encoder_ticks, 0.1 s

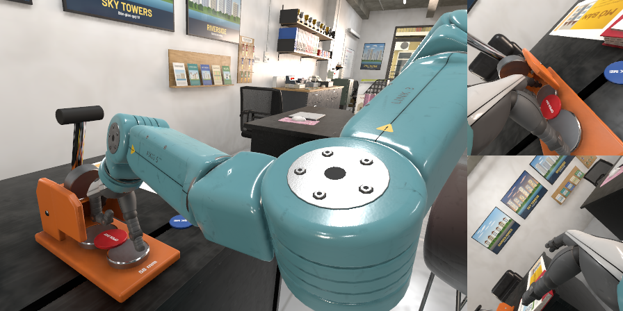R joints 26 28 -14 111 -83 42 -139, 514 -82 239, -13 99 8, 99 13 -4, 96, tips 15 -12 123, 21 106 124, 4 106 125. L joints -43 47 61 100 55 -57 21, 269 693 56, 0 0 -100, -71 -70 0, 89, tips 14 22 119, 23 -121 117, 6 -44 74. Torso joints 222. Camera -194 588 347, 93 -22 -30, -22 -98 4
2347,2367,1894,3306,1099,2530,468,96,15,-12,123,21,106,124,4,106,125,1556,2587,2743,3183,2674,1398,2284,89,14,22,119,23,-121,117,6,-44,74,222

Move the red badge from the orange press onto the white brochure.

2348,2367,1894,3306,1099,2530,468,96,15,-12,123,21,106,124,4,106,125,1560,2593,2739,3175,2675,1400,2284,66,15,7,124,15,-94,126,6,-44,75,222
